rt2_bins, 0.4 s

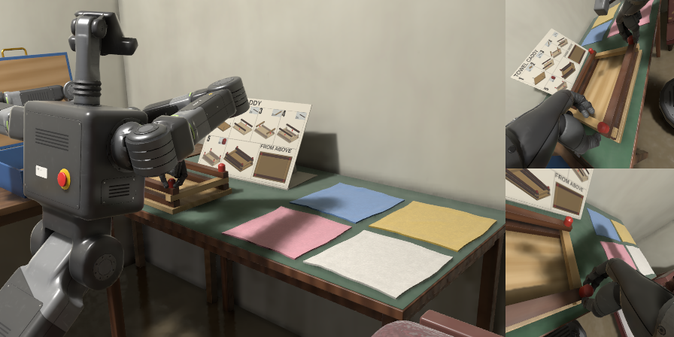R 330 38 852, 0 0 -100, 71 -71 0, 14, tips 12 30 124, 23 61 126, 6 56 123, -10 43 56, -22 42 51. L 353 360 905, 0 0 -100, -71 71 0, 38, tips 15 -20 124, 24 -73 125, 6 -73 125, -10 -41 66, -21 -39 59. Base. Camera -674 -1133 1349, 73 62 -29, 64 -77 -3

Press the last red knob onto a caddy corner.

0 128 128 128 128 128 128 172 129 119 128 128 137 128 128 140 129 128 127 130 128 127 130 128 128 128 128 128 128 154 128 128 128 128 128 128 128 128 128 128 128 128 128 128 128 128 128 128
